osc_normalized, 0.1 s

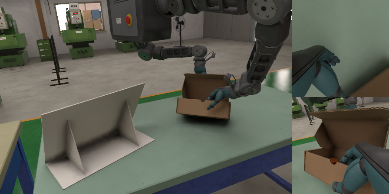R 177 -262 123, -49 43 -76, 65 76 0, 32, tips 15 24 124, 21 72 125, 4 70 126, -13 70 121. L 326 -70 117, -61 -46 -64, -57 -30 76, 96, tips 15 12 123, 21 -105 125, 4 -106 126, -12 -107 122. Base. Camera -525 -903 521, 47 81 -35, 85 -52 -7

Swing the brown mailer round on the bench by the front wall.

[0.000, 0.000, 0.000, 0.000, 0.000, 0.000, 0.38, 0.000, 0.000, 0.000, -0.001, -0.008, 0.001, 0.000, 0.000, 0.000, 0.000, 0.000, 0.000, 0.000, 0.000, 0.000, 0.000, 0.000, 0.000, -1.00, 0.000, 0.000, 0.000, 0.000, 0.000, 0.000, 0.000, 0.000, 0.000, 0.000, 0.000, 0.000, 0.000, 0.000, 0.000]
